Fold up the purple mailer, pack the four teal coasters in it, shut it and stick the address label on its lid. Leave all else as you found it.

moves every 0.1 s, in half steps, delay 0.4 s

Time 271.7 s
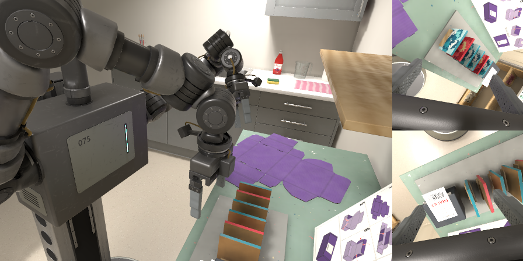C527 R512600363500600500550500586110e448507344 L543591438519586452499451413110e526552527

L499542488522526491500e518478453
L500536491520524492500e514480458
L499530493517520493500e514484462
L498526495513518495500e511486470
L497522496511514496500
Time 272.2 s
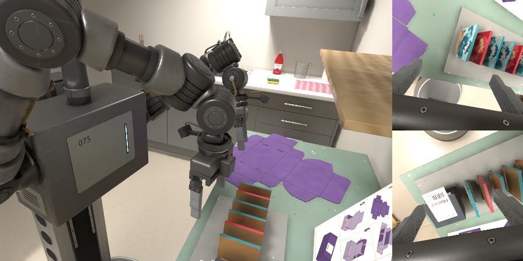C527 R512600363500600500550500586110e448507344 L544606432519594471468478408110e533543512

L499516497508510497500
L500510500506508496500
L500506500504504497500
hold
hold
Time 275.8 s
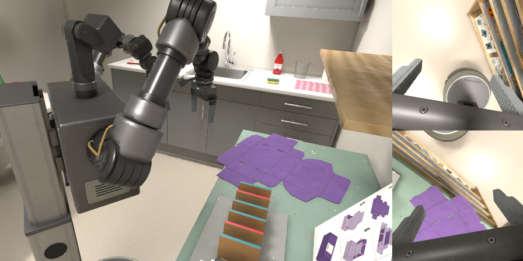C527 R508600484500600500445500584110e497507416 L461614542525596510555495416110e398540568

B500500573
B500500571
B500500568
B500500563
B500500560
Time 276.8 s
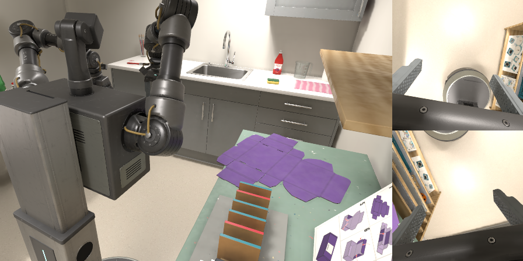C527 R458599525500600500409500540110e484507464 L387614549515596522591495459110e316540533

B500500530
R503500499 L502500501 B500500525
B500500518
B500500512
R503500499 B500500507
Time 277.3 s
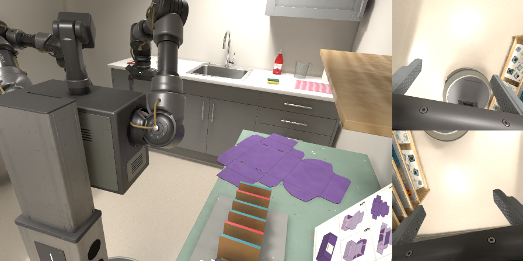C527 R443600530500600500404500528110e478507473 L370614544512596524596495472110e303540520

L503498499 B501500503
B506500500
L502500501 B514500499
B521500499
B528500499
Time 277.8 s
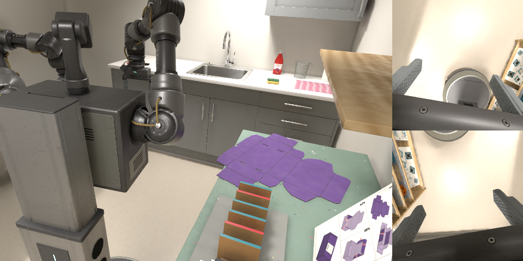C527 R438600531500600500403500522110e475507477 L363614541511596524597495477110e297540513

B536500500
B542500500
B548500500
B553500500
B558500500
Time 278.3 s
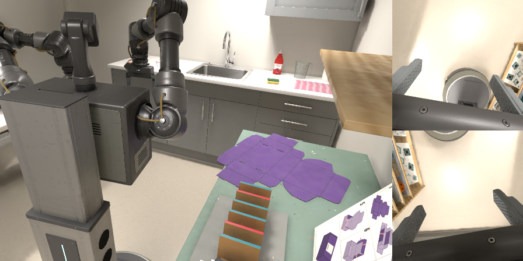C527 R440599542500600500403500522110e477507485 L366614552511596525597495477110e299540522

B562500500
B565500500
B568500500
B569500500
B570500500
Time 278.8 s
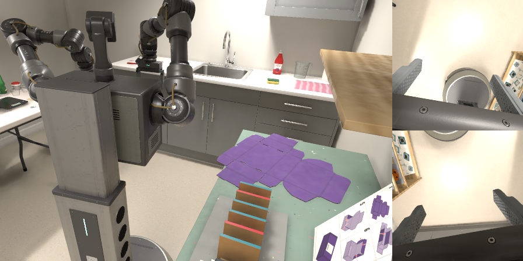C527 R447599570500600500403500522110e483507512 L372614580511596525597495477110e305540549

B571500500
B571500500
B568500500
B566500500
B562500500
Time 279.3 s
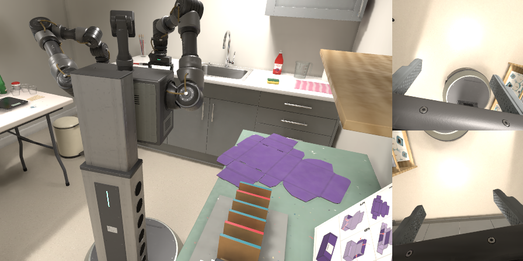C527 R456599611500600500403500522110e493507556 L382614621511596525597495477110e315540593

B559500500
B555500500
B549500500
B543500499
B537500499
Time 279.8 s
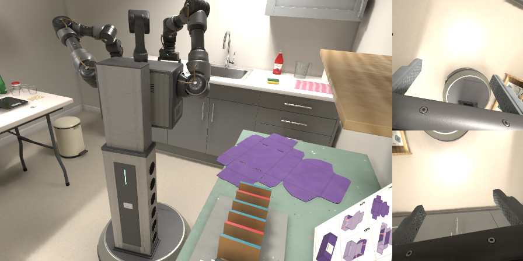C527 R463600643500600500403500522110e500507585 L389614653511596524597495477110e322540621

B531500500
B523500500
B515500500
B508500500
B503500499
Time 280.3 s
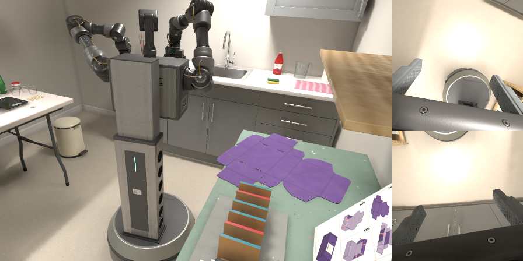C527 R469600667500600500403500523110e506507610 L395615677511596524597495477110e328540647

B500500495
B499500488
B500500481
B500500475
L504500502 B500500469
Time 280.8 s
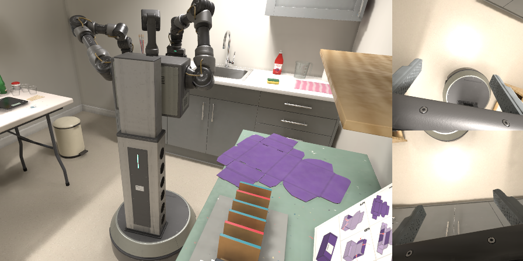C527 R470600672500600500403500523110e507507618 L396614683511596524597495477110e329540655

B500500463
B500500458
R503500499 B500500453
R503500499 B500500447
B500500443
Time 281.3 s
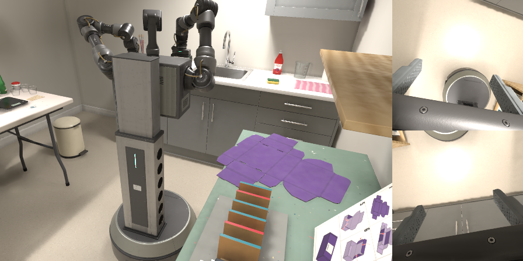C527 R482600669500600500406500533110e513507610 L410614687513596523594495467110e340540666

L503500499500502500500 B500500438
B500500435
B500500431
B500500428
R501500498 B500500424
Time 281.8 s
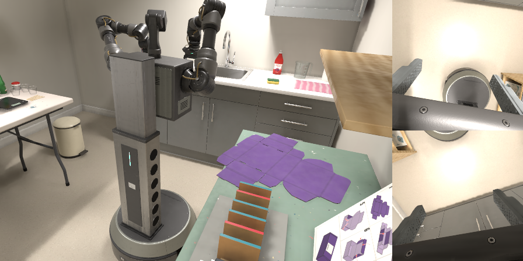C527 R504600659500600500414500552110e522507595 L437615692518596520585495447110e365540686

B500500422
L501498498 B500500420
R501498498 B500500417
B500500417
B500500417
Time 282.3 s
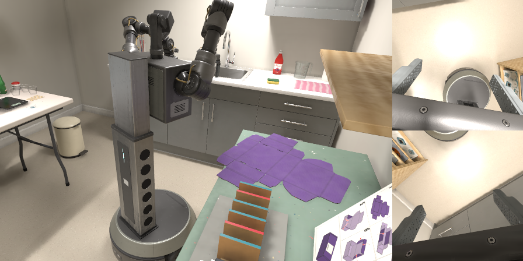C527 R529600638500600500432500574110e529507572 L474615689523596514567495426110e403540703

B500500416
R498500499 B500500415
B500500418
B500500419
B500500420
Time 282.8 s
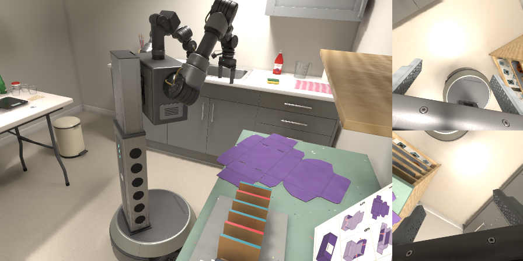C527 R549599607500600500459500591110e528507545 L513614673526596506539495408110e450540709

B500500423
B500500425
B500500428
B500500432
B500500436
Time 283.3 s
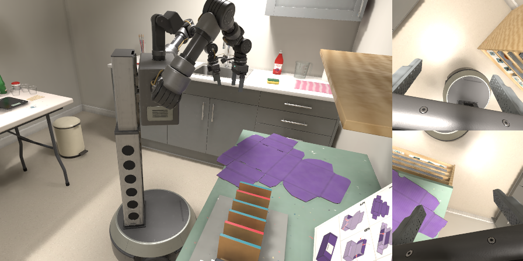C527 R558600576500600500486500599110e521507525 L542614650527596498512495401110e487540703

B500500440
R499500502 B500500444
B500500450
L499500502 B500500455
B500500461
